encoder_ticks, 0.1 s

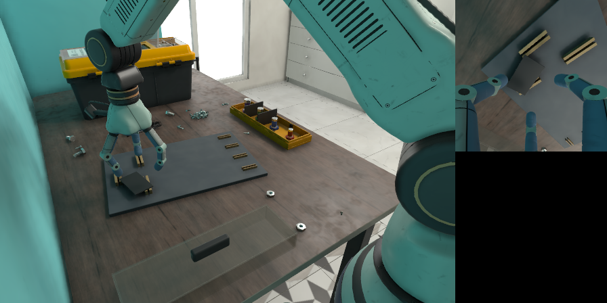R joints 8 28 92 2 49 103, 505 -75 76, 0 0 -100, -37 -93 0, 80, tips 0 -48 146, 42 24 147, -41 24 147. Torso joints 161. Base. Camera 91 358 453, 34 -78 -53, -92 -40 -1
2141,2361,3099,2069,2608,3216,80,0,-48,146,42,24,147,-41,24,147,161,0,0,2048

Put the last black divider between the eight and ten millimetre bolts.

2134,2373,3097,2067,2599,3246,81,0,-49,147,42,24,147,-42,24,147,161,0,0,2048
